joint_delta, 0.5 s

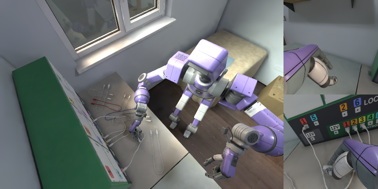R joints 45 49 -22 117 30 -48 91, 567 -190 32, 37 68 -64, 86 -51 -4, 0, tips 15 35 124, 16 56 125, 7 44 64, -10 41 57. L joints 120 68 -61 129 58 -79 99, 540 201 302, 43 -44 -79, -85 -50 -19, 13, tips 15 -27 124, 15 -67 125, 6 -44 74, -10 -40 66. Torso joints 343. Base. Camera 717 36 1006, -40 -37 -84, -59 81 -7

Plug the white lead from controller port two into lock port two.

R537474547546459287666501t504530486i506469483m500500499r500501499 L500500500500500500500501t500501500i500500500m500500500r500500501 B500500500
